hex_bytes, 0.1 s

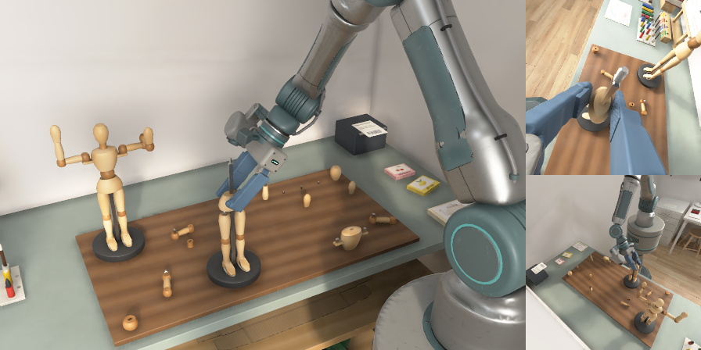R -76 639 991, -61 76 -23, -41 -5 91, 34. Camera 844, 0 51 86, 100 0 0

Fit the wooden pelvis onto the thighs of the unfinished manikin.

7E27FC823800800800A90
